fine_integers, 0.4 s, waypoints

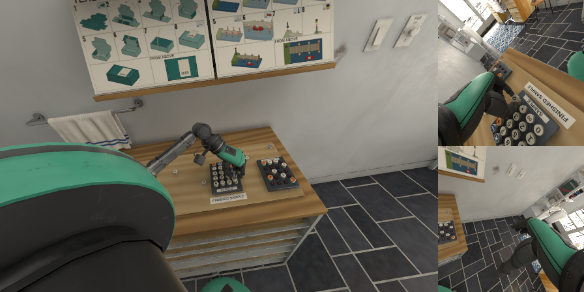R 482 -72 1281, 0 0 -100, 100 0 0, 96, tips 15 -12 123, 21 106 124, 4 106 125, -13 107 122, -28 104 102. L 399 289 824, -1 1 -100, -53 85 1, 5, tips 15 -32 124, 16 -60 125, 6 -44 67, -10 -41 59, -21 -40 54. Base. Head 43 34. Camera 129 60 1283, 51 56 -65, 67 -73 -10
48186,-7246,128070,22210,22198,13,9600,1494,-1202,12307,2112,10564,12424,394,10632,12533,-1255,10667,12163,-2814,10435,10223,39906,28920,82388,8587,-30122,-178,468,1531,-3235,12379,1612,-6035,12538,641,-4370,6681,-988,-4063,5908,-2139,-4006,5379,0,0,0,7498,6008

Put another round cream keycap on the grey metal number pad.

48178,-7248,128062,22214,22208,17,9600,1492,-1200,12307,2112,10562,12425,393,10631,12533,-1256,10665,12164,-2815,10434,10224,53415,23413,82288,18282,-25659,63,0,1620,-4251,12136,1751,-5049,12235,646,-4474,6309,-986,-4234,5577,-2164,-4180,5067,13,-9,-1,7495,6006
